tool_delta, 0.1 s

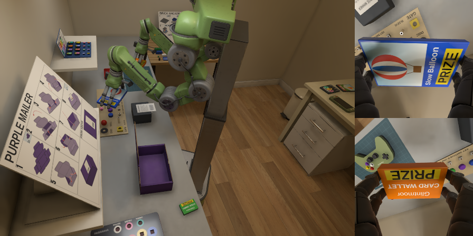R -173 741 1291, -20 98 5, -24 0 -97, 103, tips 19 -61 148, 18 58 147, -18 58 147, -18 -60 147. L -259 739 921, -20 98 5, -24 0 -97, 126, tips 18 80 142, 18 -83 141, -18 -82 142, -18 80 142. Base. Camera 1767, 7 68 73, 99 -11 0

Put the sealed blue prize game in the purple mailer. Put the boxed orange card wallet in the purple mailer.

R500500500500500500485t500512502i500478501m500478501r500525502 L500500500t500486505i500522508m500522507r500476508 B498500501
